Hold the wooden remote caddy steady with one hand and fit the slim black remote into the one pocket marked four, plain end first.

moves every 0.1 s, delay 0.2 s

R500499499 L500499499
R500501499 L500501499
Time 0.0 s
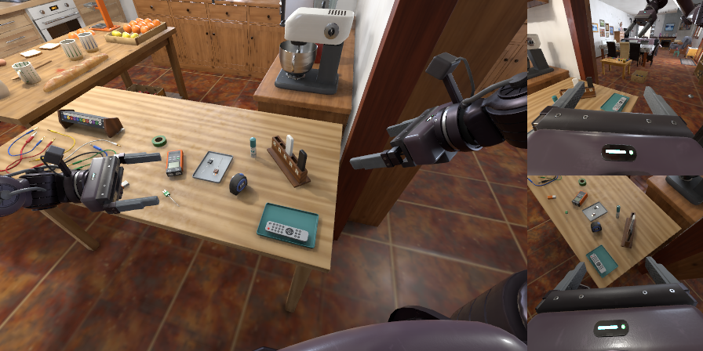C548 R553576336462573557576489564110e626547242 L443596335597507522521509403110e376575238

R500505498e500505502 L500505498e501506502
R500511498e500512502 L500510498e500512501
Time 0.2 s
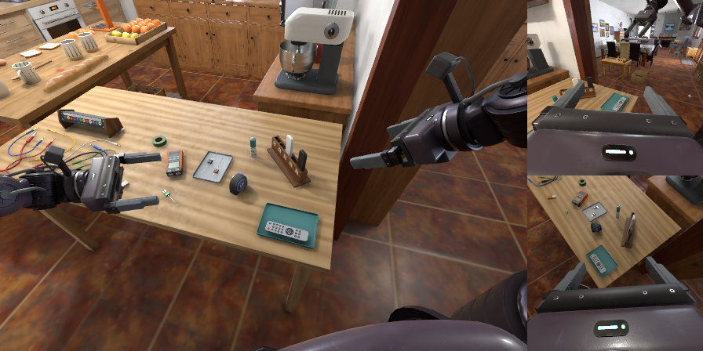C548 R553576336462573557576489564110e626547242 L443596335597507522521509403110e376575238

R500515498e500517503 L500515499e500517501
R500520499e500521503 L500520499e500521502
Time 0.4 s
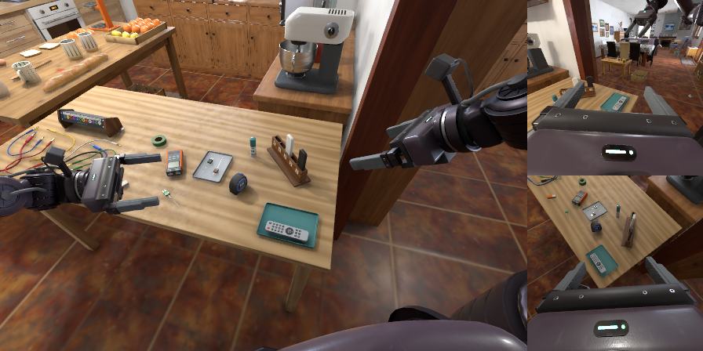C548 R553576336462573557576489564110e625547242 L443596335597507522521509403110e376576238

R500524499e500522502 L500524499e501523502
R500528499e500522500 L500528499e501524502
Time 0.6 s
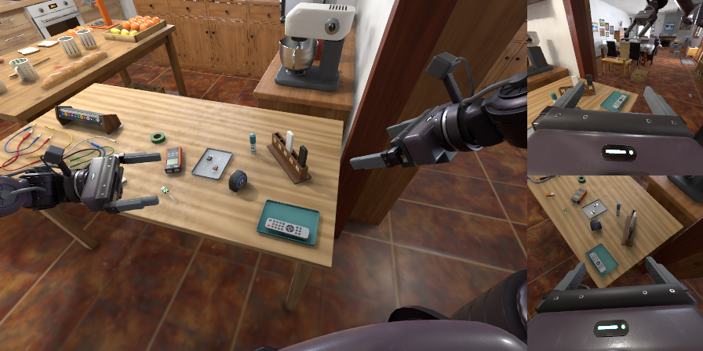C548 R553576336463573557576489564110e626547242 L443596335597507522521509403110e376575238

R500526499e500522500 L500526498e501523502
R500522498e500522502 L500522498e501522502
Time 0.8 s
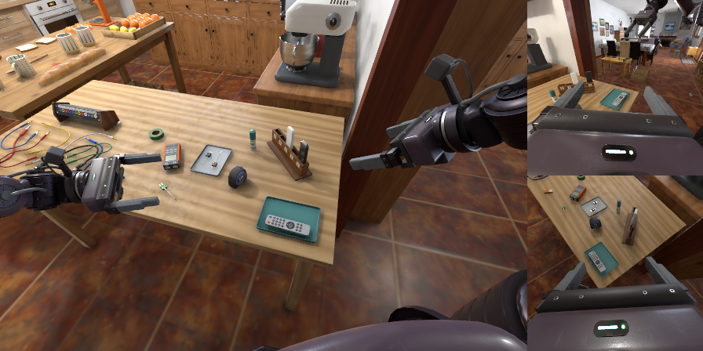C548 R553577336462573557576489564110e625547241 L443597335597507522521509403110e377576238

R500518498e500520503 L500518499e501520502
R500518498e500519503 L500519499e501520502
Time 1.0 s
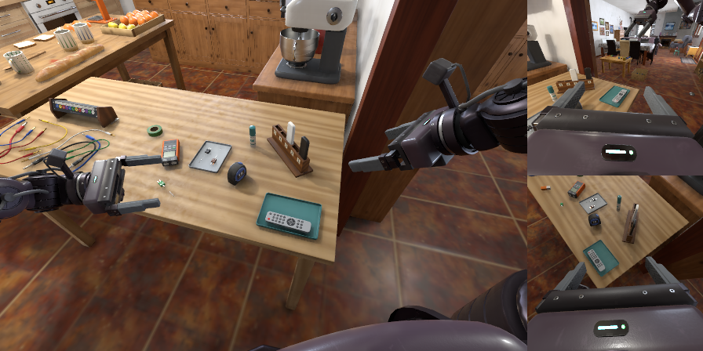C548 R553578336462573557576489564110e625547241 L443597335597507522521509403110e377576238

R500519499e500519503 L500519499e500520502
R500521499e500521503 L500521499e500521502
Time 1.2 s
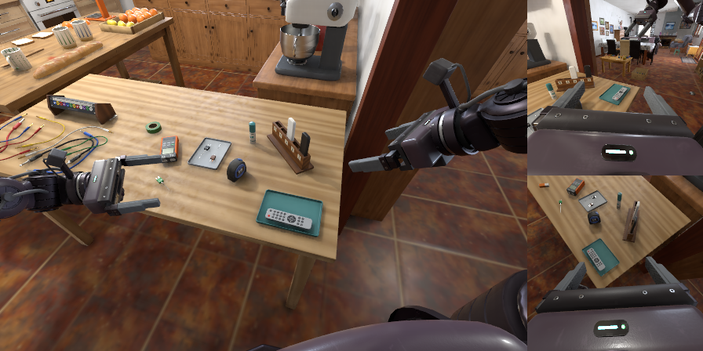C548 R553577336462573557576489564110e625547241 L443597335597507522521509403110e377576238

R500521499e500522503 L500521499e500522501
R500520499e500522503 L500520499e501522501
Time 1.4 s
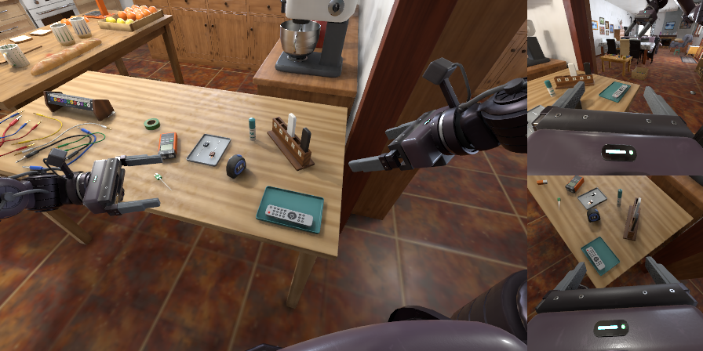C548 R553577336462573557576489564110e625547241 L443597335597507522521509403110e377576238

R500521499e500521502 L500520498e501522501
R500520498e500521502 L500520498e501521502
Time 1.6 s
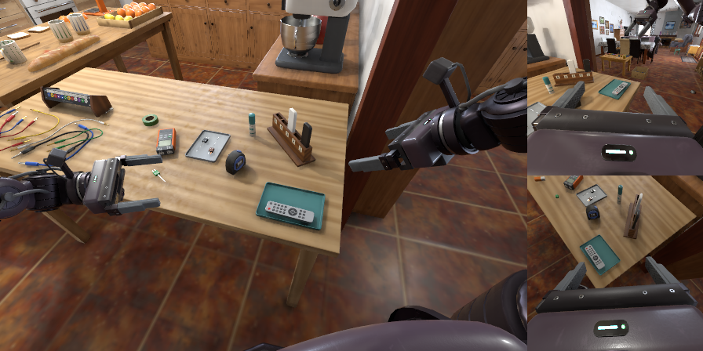C548 R553577336462573557576489564110e625547241 L443597335597507522521509403110e377576238

R500518498e500520503 L500519499e501519502
R500518499e500519503 L500518499e500519502
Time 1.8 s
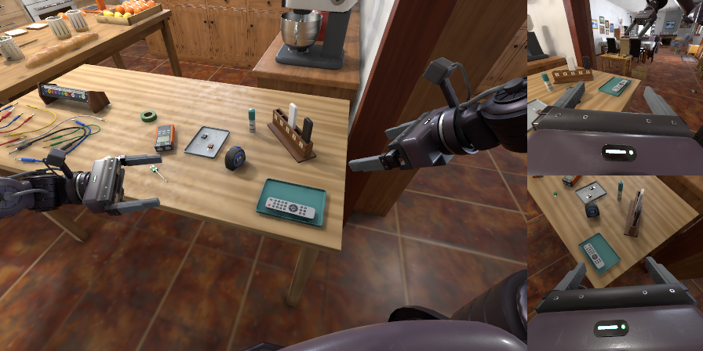C548 R553577336462573557576489564110e625547241 L443597335597507522521509403110e377576238

R500520499e500520503 L500520499e500521501
R500521499e500522503 L500520499e500522501
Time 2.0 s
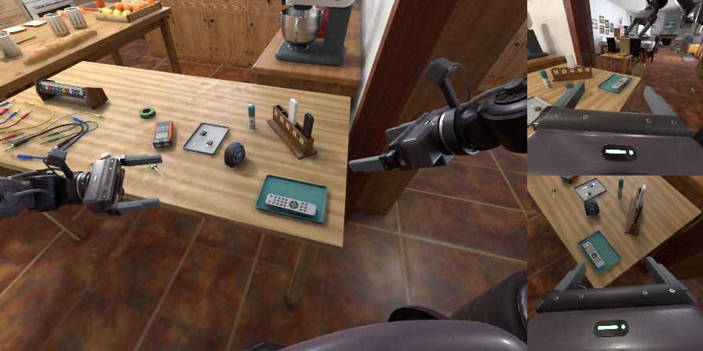C548 R553577336462573557576489564110e625546241 L443597335597507522521509403110e377575238

R500518499e501523504 L500517499e500521501
R500512499e501519505 L500512499e500518501
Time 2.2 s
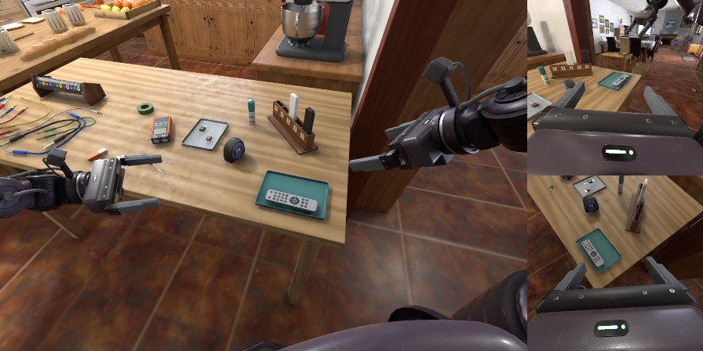C548 R553577336462573557576489564110e625547241 L443597335597507522521509403110e377576238

R501507499e501511504 L500507499e501511501
hold
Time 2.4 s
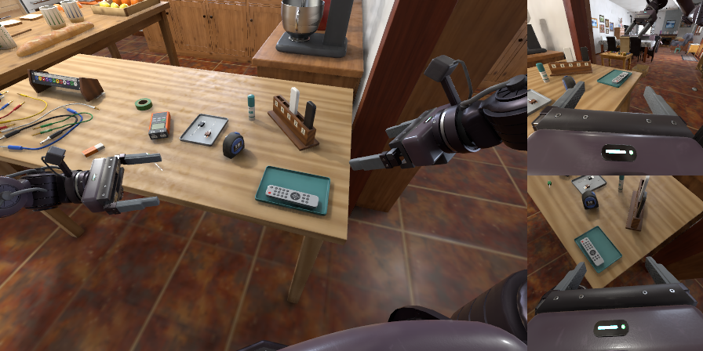C548 R553575336462573557576489564110e626547242 L443595335597507522521509403110e376575238

R500500498
hold
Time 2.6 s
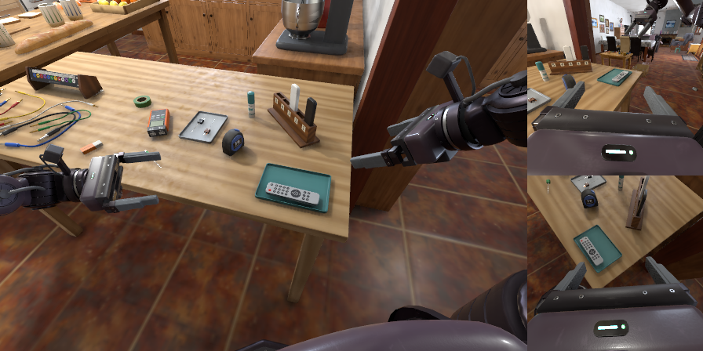C548 R553575336462573557576489564110e626547242 L443595335597507522521509403110e376575238

hold
R498504508501502501496
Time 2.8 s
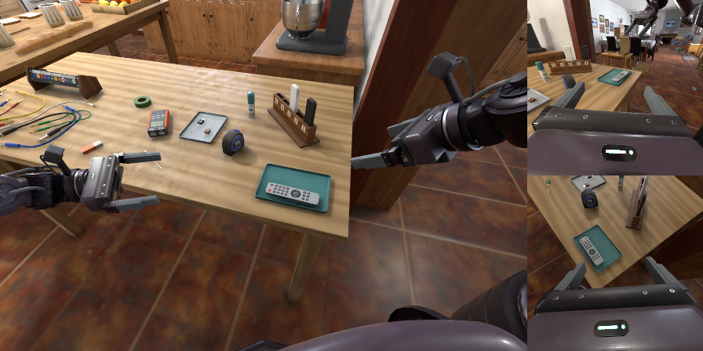C548 R553576336462573557576489564110e626547242 L443595335597507522521509403110e376575238

R496508519501504503488
R493512531502506504500
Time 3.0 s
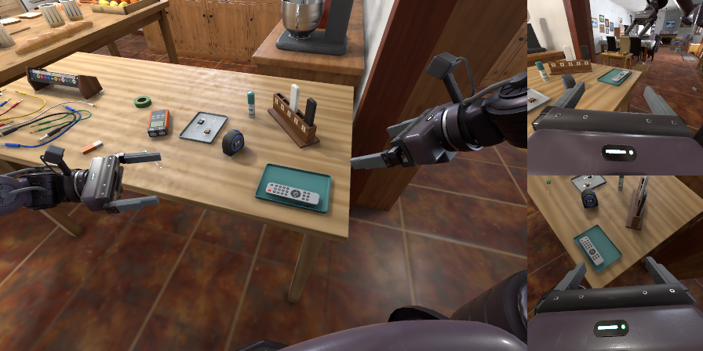C548 R553576337463573558577489563110e626547243 L443595335597507522521509403110e376576239

R491516541503507505480
R490518546503508506500
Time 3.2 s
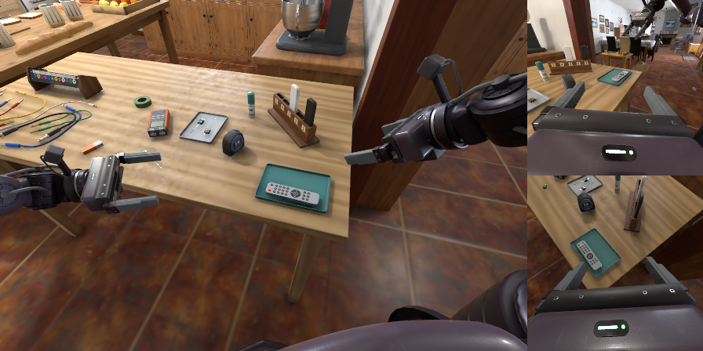C548 R552579344463571560580491560110e626546249 L443596335597507522521509403110e376576238

R491519548503509507480
R490519549503509506500 L500500498
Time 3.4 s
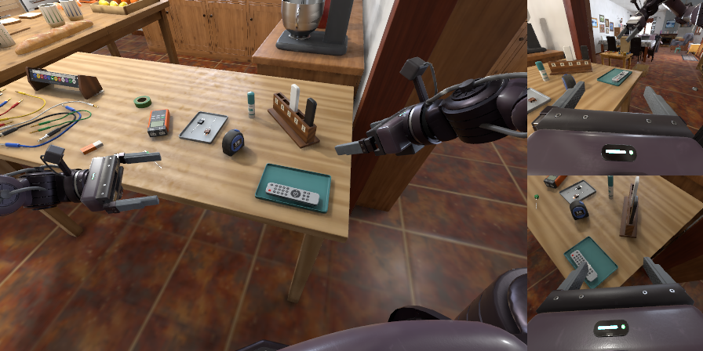C548 R549583354463568563583493555090e626546257 L443596335597507522521509403110e376575238

R490520549503509506492
R489521548503507505500
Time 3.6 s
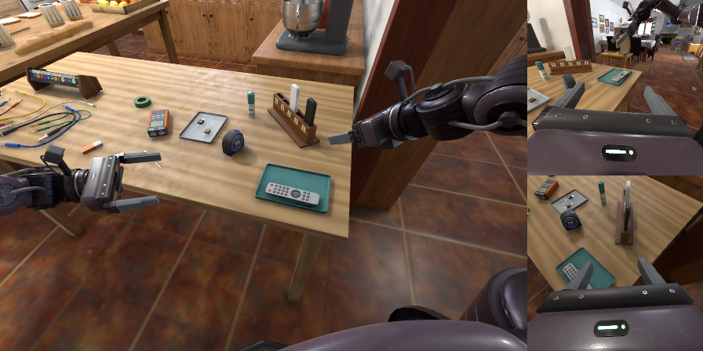C548 R548587362464566566586496551082e625547261 L443596335597507522521509403110e376575238

R489522547502505503496
R489522541
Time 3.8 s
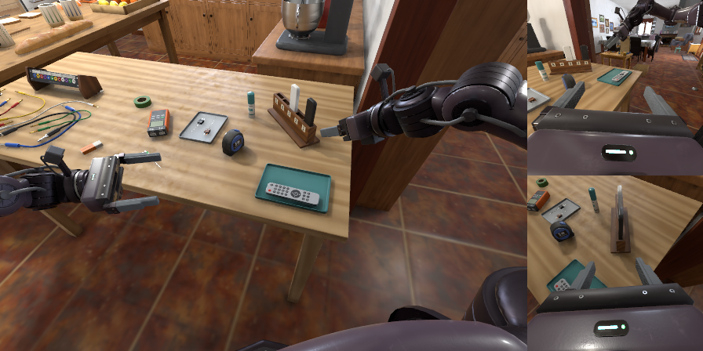C548 R545592376466563570590499545074e623551275 L443596335597507522521509403110e376576238

R489521535501501501500
R492517524
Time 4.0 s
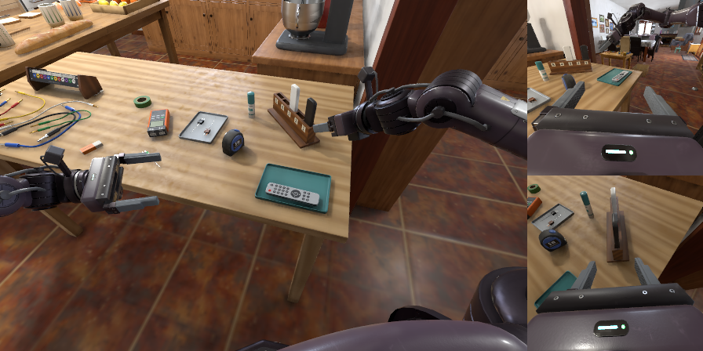C548 R543598385466562571590500543070e619554283 L443596335597507522521509403110e376575238

R495512513
R497504505
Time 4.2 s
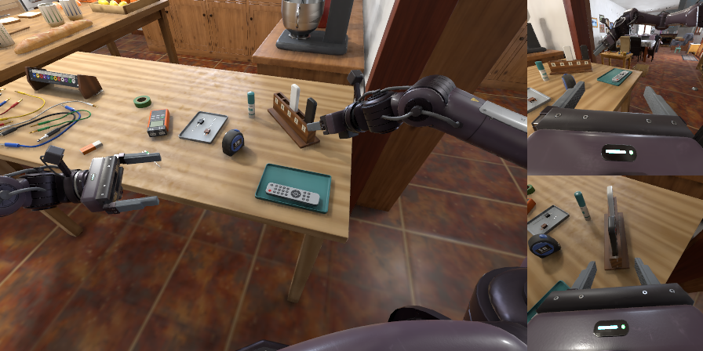C548 R541602391466562571591501542070e617557287 L443596334597507522521509403110e376575237

hold
hold
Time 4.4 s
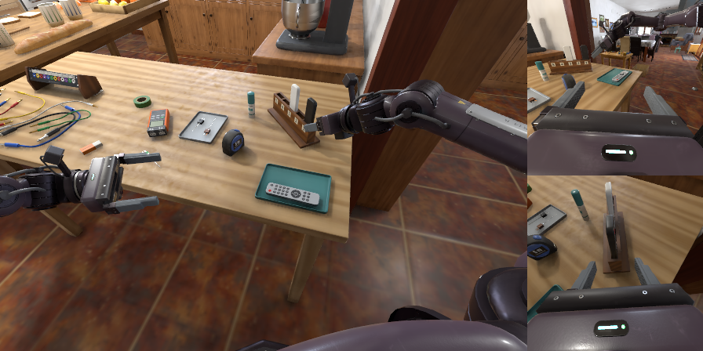C548 R540604393466562571591500542070e616558289 L443596334597507522521509403110e376575237

R500499499
hold
hold
